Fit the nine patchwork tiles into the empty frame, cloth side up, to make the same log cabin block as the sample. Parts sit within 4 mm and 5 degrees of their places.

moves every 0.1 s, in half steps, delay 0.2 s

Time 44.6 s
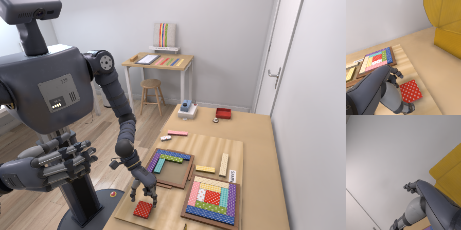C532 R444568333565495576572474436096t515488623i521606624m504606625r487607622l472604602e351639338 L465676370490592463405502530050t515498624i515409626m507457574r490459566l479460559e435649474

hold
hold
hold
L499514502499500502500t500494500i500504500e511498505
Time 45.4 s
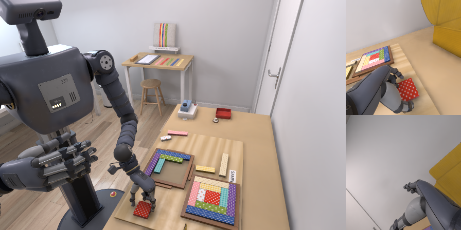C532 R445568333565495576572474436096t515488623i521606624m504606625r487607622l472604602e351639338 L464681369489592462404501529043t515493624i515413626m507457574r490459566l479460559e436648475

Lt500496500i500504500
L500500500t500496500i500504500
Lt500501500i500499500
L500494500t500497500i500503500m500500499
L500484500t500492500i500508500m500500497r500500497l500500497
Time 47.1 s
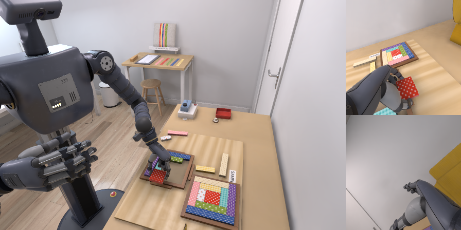C532 R444568333565495576572474436096t515488623i521606624m504606625r487607622l472604602e351639338 L480670404479591465405489530035t515487624i515417626m507457564r491459557l479459552e447637506

L536516580503502507500
L529516565503502507500
L520514544502500504500
L513510527
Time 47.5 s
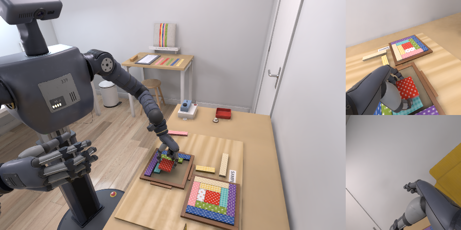C532 R445568333565495576572474436096t515488623i521606624m504606625r487607622l472604602e351639338 L487673422473590467406483531036t515487624i515417626m507456563r490458557l478458551e449627521

L506504512502500501500
hold
hold
hold
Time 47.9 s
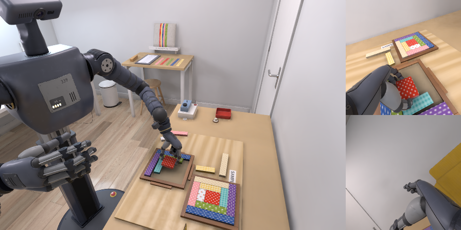C532 R445568333565495576572474436096t515488623i521606624m504606625r487607622l472604602e351639338 L489674425472590467406482530036t515487624i515417626m507456563r490458557l478458551e449624524

hold
L502502497498500499500
L505506494
L504512495498500499500
L501516496
L498516499e498502499
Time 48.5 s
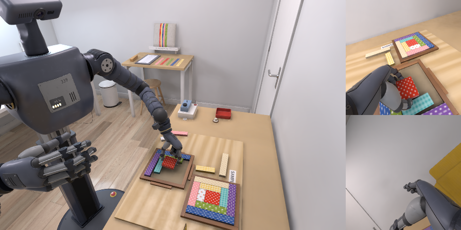C532 R444568333565495576572474436096t515488623i521606624m504606625r487607622l472604602e351639338 L490675424473590467406483530036t515487624i515417626m507456563r490458557l478458551e449625523

L500514500
L502510501
hold
L496502505
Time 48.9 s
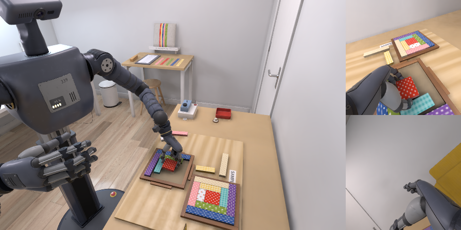C532 R444568333565495576572474436096t515488623i521606624m504606625r487607622l472604602e351639338 L490679424473590466406483530036t515487624i515417626m507456563r490458557l478458551e448626522

L493500507
L491500509
L491500509
hold
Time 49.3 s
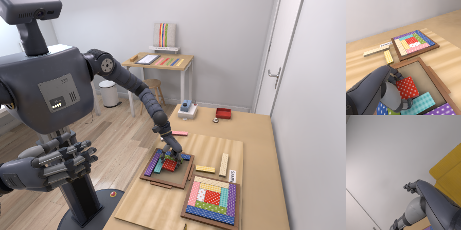C532 R444568333565495576572474436096t515488623i521606624m504606625r487607622l472604602e351639338 L489679425473590466406483530036t515487624i515417626m507456563r490458557l478458551e447625524

hold
hold
Lt500496500i500505500
L503500500t501500500i500500501
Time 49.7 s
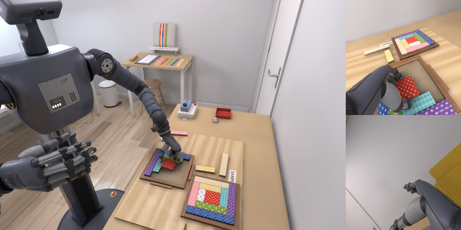C532 R444568333565495576572474436096t515488623i521606624m504606625r487607622l472604602e351639338 L488679426473590466406483530036t515487624i515417626m507456563r490458557l478458551e447625524

Lt500502500i500498500
L500498500t500503500i500497500
L500486500t499504500i500496500
L500476500t500509500i500493500m500501503r500500502l500501501
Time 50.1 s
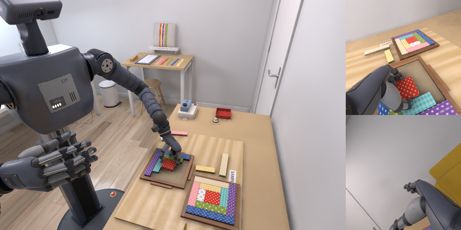C532 R445568333565495576572474436096t515488623i521606624m504606625r487607622l472604602e351639338 L489679426473590466406483530039t516489624i515415626m507456563r490458557l478458551e447625524

L499472504501498498500t500507500i500495499m500501506r500500504l501503503
L498474513505494496500t500505500m500501507r500501503l500501503
L496478529513490492500m500500506r500503504l501501505
L492484546520484490500m499499505r500502504l500501504
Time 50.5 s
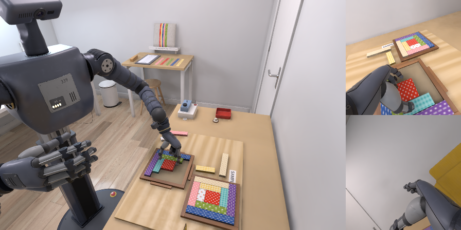C532 R445568333565495576572474436096t515488623i521606624m504606625r487607622l472604602e351639338 L489674427475591467405484528049t515497624i515409625m507457568r490458560l478460554e448623526

L489488563523480489500m499499504l501501504
L487492577523480489500r500500502
L487496582525480489500r500500502
L489500583527478490500l500500501e487472528
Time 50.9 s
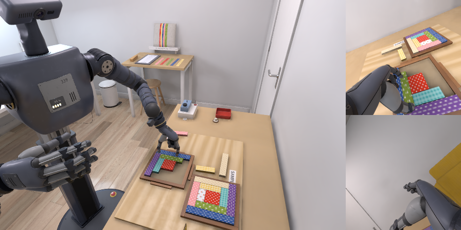C532 R444568333565495576572474436096t515488623i521606624m504606625r487607622l472604602e351639338 L487671441486597479401489513051t515498624i515409625m506456574r490460564l479461558e444619531

L490502582527476493500
L489506581527476493500r500499501
L490512582529478494500
L489518581530478497500
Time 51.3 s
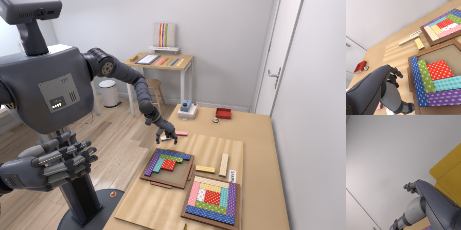C532 R445568333565495576572474436096t515488623i521606624m504606625r487607622l472604602e351639338 L485671459495600497400495494051t515498624i515409625m506456574r490460565l478461559e441614537

L490520572527476497500
L492520559524478498500
L496516539518486498500
L498510523512492501500
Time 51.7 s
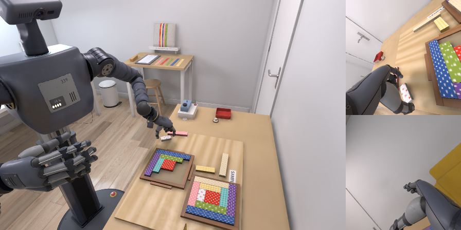C532 R444568333565495576572474436096t515488623i521606624m504606625r487607622l472604602e351639338 L483675475497599516403500477051t515498624i515409625m506456574r490460566l478461559e437614539

L500504510
L500502503502498501500
L500500500
hold
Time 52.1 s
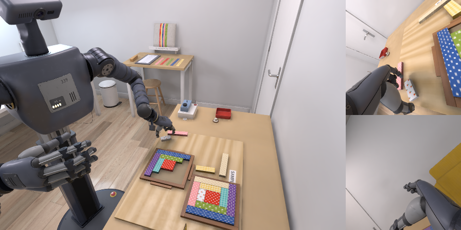C532 R444568333565495576572474436096t515488623i521606624m504606625r487607622l472604602e351639338 L483676479495598521404501473051t515498624i515409625m506456574r490460566l478461559e437615538

hold
L500514500t500494500i500507500e504502498
L502526501
L502524501i500507500
L500518500t500495500i500506500
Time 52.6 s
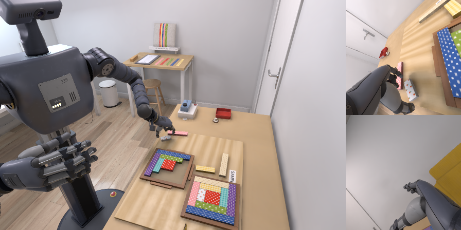C532 R444568333565495576572474436096t515488623i521606624m504606625r487607622l472604602e351639338 L483679479495598521404501473046t515495624i515412625m506456574r490460566l478461559e437616538

L500510500t500495500i500506500
Li500506500
Lt500498500i500502500
Lt501494500i501506500m501500498r500500498l500500499
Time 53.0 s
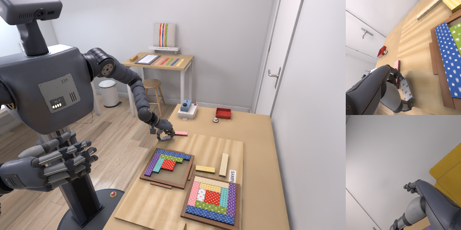C532 R444568333565495576572474436096t515488623i521606624m504606625r487607622l472604602e351639338 L483682479495598521404501473038t515491624i515419625m506456574r490460566l478461559e436617537

L500494500t501491500i501508500m501500497r500500497l501500497
L500484500m500500497
L500468497501504498500t500490499i501509499m500500497r500500497l501499497
L500456493500508500500m500500497r500500497l501499497
L502454487499518502500m500500497
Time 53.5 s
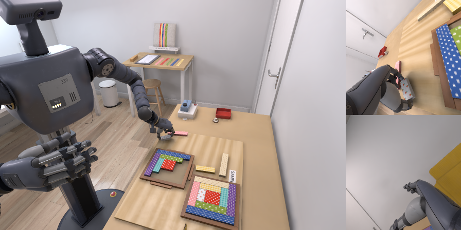C532 R445568333565495576572474436096t515488623i521606624m504606625r487607622l472604602e351639338 L483678479496598521403502474037t515489624i515419625m506456570r490460563l479461556e437615538

L504458481500528503500t500491500m500500497r500500497l500500498
L507466473500534503500e533460509
L510472465499536504500m500500497r500499497l500500498e534466505
L510480463499536504500e530472502
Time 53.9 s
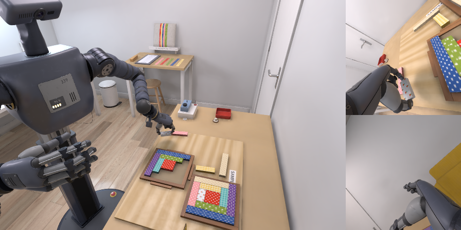C532 R444568333565495576572474436096t515488623i521606624m504606625r487607622l472604602e351639338 L484669475499598522400500492037t515490624i515420625m506456567r490460559l479460554e443608540

L509488464500536503500m500500497r500499498l500499498
L509492464500538503500
L507496463499538504500
L510500463499538504500t501490499m500499499r499499499l500499499
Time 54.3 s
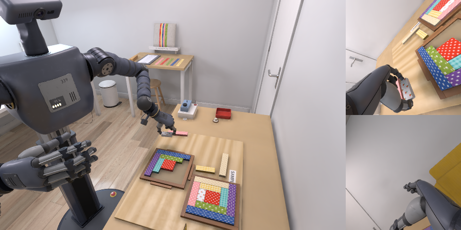C532 R444568333565495576572474436096t515488623i521606624m504606625r487607622l472604602e351639338 L486666467502597522402497520037t515490625i515420625m506456564r490459557l478459552e448603540

L510500463500538503500
L509500464500536503500
L509500464500536503500
L509500464500538503500
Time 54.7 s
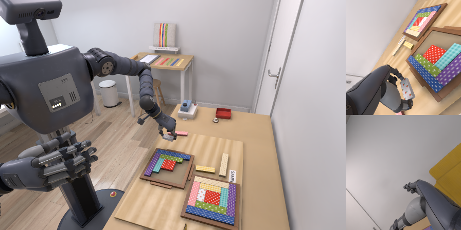C532 R445568333565495576572474436096t515488623i521606624m504606625r487607622l472604602e351639338 L488666458505597522412494547037t515489624i515419625m506455563r490458556l478458551e453602539

L509500464500538503500
L509498464500536503500
L510498463502536501500
L510500463502538501500
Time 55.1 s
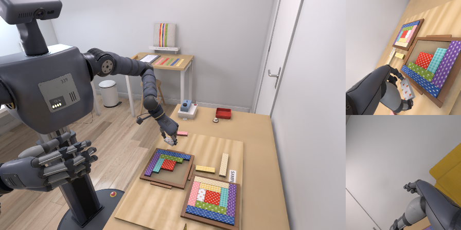C532 R445568333565495576572474436096t515488623i521606624m504606625r487607622l472604602e351639338 L490666451509597521428492569037t515489624i515419625m506455563r490458556l478458551e456601536

L509500464500538503500
L509500464502538501500
L509500464503536502500
L509500464503536502500
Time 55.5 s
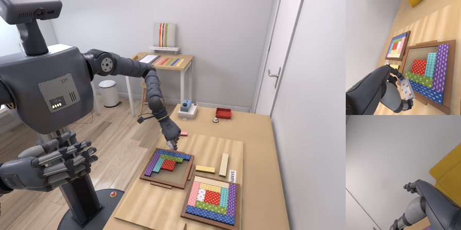C532 R445568333565495576572474436096t515488623i521606624m504606625r487607622l472604602e351639338 L493666443514597519451490587037t515489624i515419625m506455563r490458556l478458551e460603533

L507498463502538501500
L509498464502538501500
L509500464503538500500
L509504464503538500500
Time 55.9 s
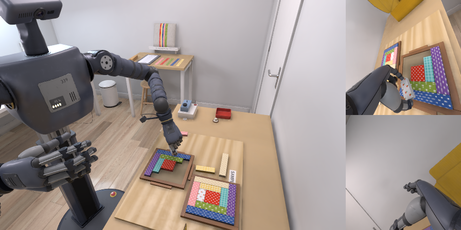C532 R445568333565495576572474436096t515488623i521606624m504606625r487607622l472604602e351639338 L495666435518597517477487597037t515489624i515419625m506455563r490458556l478458551e465605527

L509510464503538500500
L509516464503536500500
L507522466503536500500
L507524470503536500500
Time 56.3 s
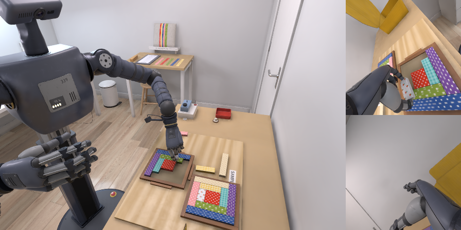C532 R445568333565495576572474436096t515488623i521606624m504606625r487607622l472604602e351639338 L497668427523596514505485599037t515489624i515419625m506455563r490458556l478458551e469609520

L506524475503532500500
L505520484503522500500
L503514490502514501500
L501506496500506500500
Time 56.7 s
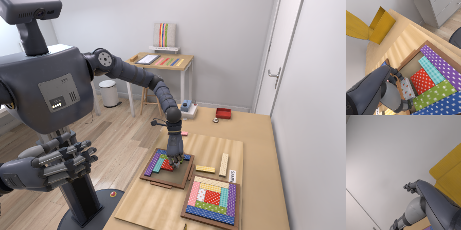C532 R445568333565495576572474436096t515488623i521606624m504606625r487607622l472604602e351639338 L498673421525596510527483595037t515489624i515419625m506455563r490458556l478458551e471613513

hold
hold
hold
hold
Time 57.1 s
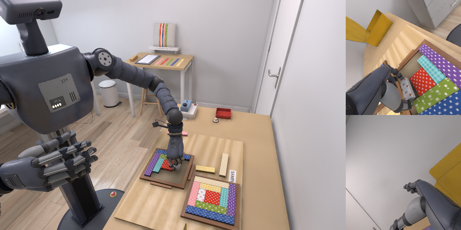C532 R444568333565495576572474436096t515488623i521606624m504606625r487607622l472604602e351639338 L498674420526596510530483594037t515489624i515419625m506455563r490458556l478458551e472613512

L502510501499500502500
L503520500500500503500
L500522500500500503500
L500516500
L496510505
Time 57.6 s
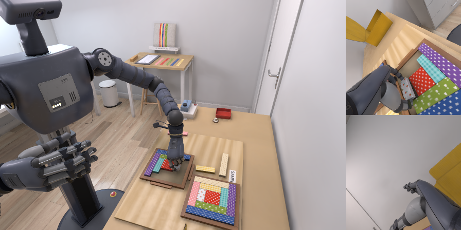C532 R444568333565495576572474436096t515488623i521606624m504606625r487607622l472604602e351639338 L498677420524597510530483594037t515489624i515419625m506455563r490458556l478458551e471615511

L494504508
hold
hold
hold
